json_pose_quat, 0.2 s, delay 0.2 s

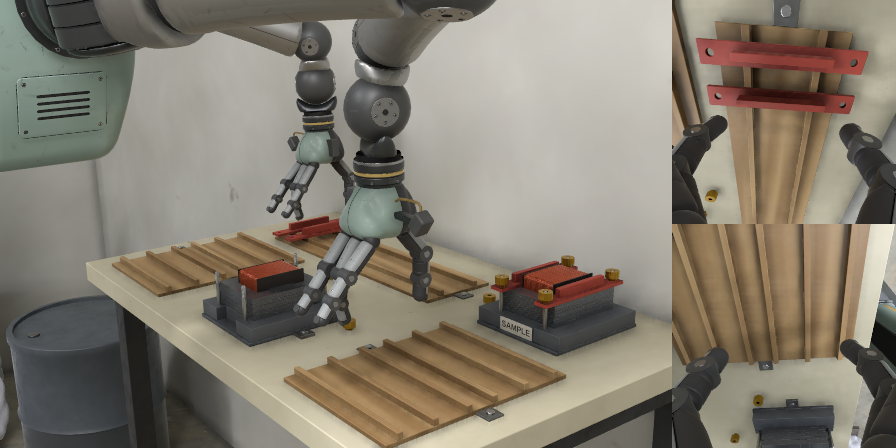R 362 -286 101, 1 1 -100, -100 -1 -1, 97, tips 0 -58 145, 23 103 129, 0 56 147, -23 101 131. L 638 273 63, 0 -6 -100, 100 1 0, 97, tips 0 58 145, 23 -103 129, 0 -57 147, -23 -98 133. Base. Camera -221 -1081 470, 53 81 -27, 83 -55 -3
{"right": {"position": [0.362, -0.286, 0.101], "rotation": [0.007, -0.712, 0.702, -0.003], "gripper": 0.097, "thumb": [0.000, -0.058, 0.145], "index": [0.023, 0.103, 0.129], "middle": [0.000, 0.056, 0.147], "ring": [-0.023, 0.101, 0.131]}, "left": {"position": [0.638, 0.273, 0.063], "rotation": [0.022, 0.705, 0.709, -0.019], "gripper": 0.097, "thumb": [0.000, 0.058, 0.145], "index": [0.023, -0.103, 0.129], "middle": [0.000, -0.057, 0.147], "ring": [-0.023, -0.098, 0.133]}, "base": [0.000, 0.000, 0.000]}

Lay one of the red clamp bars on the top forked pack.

{"right": {"gripper": 0.098, "thumb": [0.000, -0.059, 0.145], "index": [0.023, 0.102, 0.129], "middle": [0.000, 0.057, 0.147], "ring": [-0.023, 0.103, 0.129]}, "left": {"position": [0.635, 0.278, 0.038], "rotation": [0.021, 0.704, 0.709, -0.018], "gripper": 0.098, "ring": [-0.023, -0.101, 0.131]}}
